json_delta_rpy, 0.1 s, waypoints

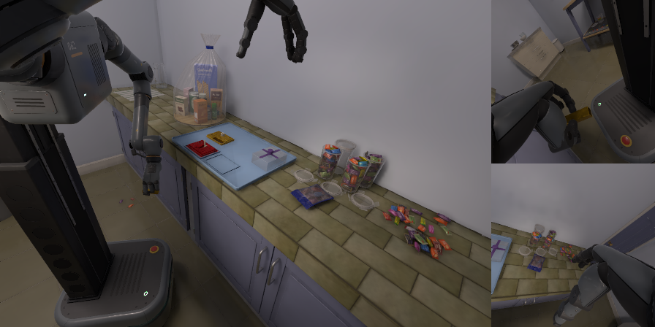R 567 -205 1291, 1 0 -100, 100 0 1, 96, tips 17 -11 123, 29 104 124, 6 105 125, -18 105 121. L 189 115 660, -2 -1 -100, 0 100 -1, 4, tips 17 -31 107, 25 -58 109, 6 -45 63, -13 -42 57. Base. Camera 423 -712 1345, 19 82 -54, 98 -17 8

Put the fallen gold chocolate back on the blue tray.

{"right": {"position": {"x": -0.4, "y": 0.0, "z": -0.8}, "rotation": {"roll": -0.1, "pitch": 0.5, "yaw": -0.1}, "thumb": {"thumb_x": 0.1, "thumb_y": -0.3, "thumb_z": 0.8}, "index": {"index_x": 0.0, "index_y": -0.2, "index_z": 0.0}, "middle": {"middle_x": 0.0, "middle_y": -0.5, "middle_z": 0.5}, "ring": {"ring_x": -0.2, "ring_y": 0.0, "ring_z": 0.0}}, "left": {"position": {"x": 46.8, "y": 1.6, "z": 52.0}, "rotation": {"roll": -0.3, "pitch": -0.1, "yaw": 4.1}, "grip": 0.00, "thumb": {"thumb_x": 1.5, "thumb_y": -6.5, "thumb_z": -2.3}, "index": {"index_x": -1.0, "index_y": 7.8, "index_z": -4.3}, "middle": {"middle_x": 0.0, "middle_y": 0.0, "middle_z": -0.1}, "ring": {"ring_x": 0.2, "ring_y": 0.8, "ring_z": 0.7}}}
